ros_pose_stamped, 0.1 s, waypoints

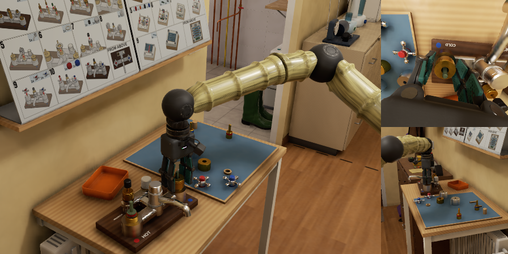R 827 -174 90, 0 0 -100, 60 80 0, 50. Base. Camera 577 797 781, 19 -87 -46, -97 -23 3
pose: {position: {x: 0.8274, y: -0.1741, z: 0.0904}, orientation: {x: 0.317, y: 0.949, z: 0.001, w: 0.001}}
gripper: {position: 0.0501}
base: {forward: 0.0000, left: 0.0000, turn_left: 0.000}

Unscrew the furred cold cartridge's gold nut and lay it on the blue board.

pose: {position: {x: 0.8269, y: -0.1734, z: 0.0911}, orientation: {x: 0.673, y: 0.740, z: 0.001, w: 0.001}}
base: {forward: 0.0005, left: 0.0000, turn_left: 0.000}
